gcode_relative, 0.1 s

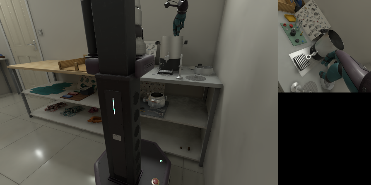R 442 -179 1087, 4 -10 -99, 91 40 0, 23, tips 15 28 124, 23 66 125, 6 66 125, -10 40 66, -21 39 60. Base. Camera -594 -298 1044, 86 35 -37, 37 -93 -2

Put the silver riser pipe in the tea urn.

G91 G1 X-11.6 Y-9.6 Z-17.3 A1.0 B0.5 C1.1 S23.5
